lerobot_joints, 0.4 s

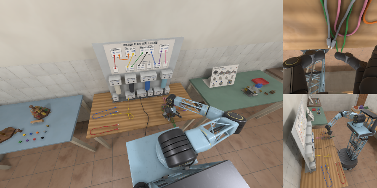R joints 90 101 65 119 -105 88 133, 406 -274 864, -27 -2 -96, -15 -99 6, 25, tips 0 -25 158, 30 124 157, 0 23 160, -30 125 157. Torso joints 745. Base. Head -16 50. Camera 13 181 1892, 62 -18 -77, -28 -96 0
{"j1.pos": 90.0, "j2.pos": 101.0, "j3.pos": 64.7, "j4.pos": 119.4, "j5.pos": -105.0, "j6.pos": 87.9, "j7.pos": 132.7, "grip.pos": 16, "thumb_x.pos": 0.0, "thumb_y.pos": -25.0, "thumb_z.pos": 158.0, "index_x.pos": 30.3, "index_y.pos": 124.4, "index_z.pos": 157.4, "middle_x.pos": 0.0, "middle_y.pos": 22.9, "middle_z.pos": 160.3, "ring_x.pos": -30.3, "ring_y.pos": 124.9, "ring_z.pos": 156.8, "t1.pos": 744.9, "forward.pos": 0.0, "left.pos": 0.0, "turn_left.pos": 0.0, "pan.pos": -16.0, "tilt.pos": 50.0}

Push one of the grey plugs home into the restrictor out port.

{"j1.pos": 90.6, "j2.pos": 101.8, "j3.pos": 63.7, "j4.pos": 118.3, "j5.pos": -105.2, "j6.pos": 87.2, "j7.pos": 133.9, "grip.pos": 16, "thumb_x.pos": 0.0, "thumb_y.pos": -25.0, "thumb_z.pos": 158.1, "index_x.pos": 30.3, "index_y.pos": 124.7, "index_z.pos": 157.1, "middle_x.pos": 0.0, "middle_y.pos": 23.4, "middle_z.pos": 159.8, "ring_x.pos": -30.3, "ring_y.pos": 125.0, "ring_z.pos": 157.0, "t1.pos": 745.8, "forward.pos": 0.0, "left.pos": 0.0, "turn_left.pos": 0.0, "pan.pos": -15.9, "tilt.pos": 50.0}
